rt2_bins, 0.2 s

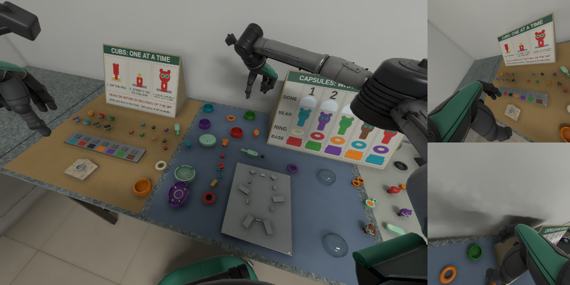R 636 -326 149, 0 0 -100, 33 -94 0, 66, tips 15 6 124, 24 87 126, 7 87 125, -10 40 66, -22 40 59. L 463 243 269, 0 0 -100, -96 -28 0, 69, tips 15 -5 124, 24 -88 126, 6 -89 125, -10 -40 66, -21 -39 60. Base. Head -14 42. Camera 134 -20 493, 63 -18 -75, -24 -97 3

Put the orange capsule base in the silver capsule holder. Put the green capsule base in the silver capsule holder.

0 139 123 98 128 128 128 81 128 128 128 128 128 128 128 128 128 128 128 128 128 128 128 120 110 96 129 129 148 82 128 128 128 128 128 128 128 130 128 128 127 127 128 128 128 128 128 128 128 128
